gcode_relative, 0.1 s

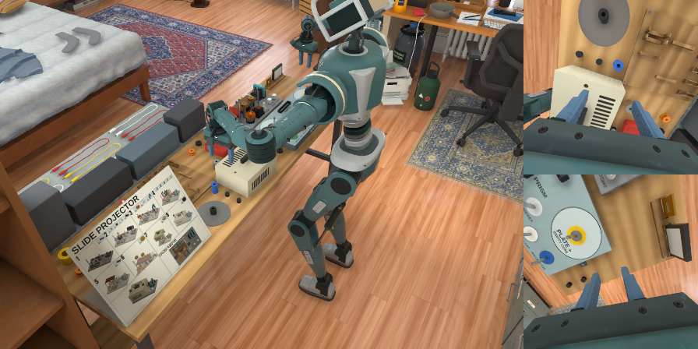R 412 -413 153, 0 0 -100, 99 -17 0, 38. L 351 398 150, 0 0 -100, 100 3 0, 77. Base. Camera -457 1410 1201, 39 -63 -67, -85 -52 -1

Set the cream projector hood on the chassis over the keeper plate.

T1 G91 G1 X-5.6 Y-16.4 Z0.1
T2 G91 G1 X-2.5 Y-4.4 Z0.0 A0.0 B0.0 C4.0 S76.8
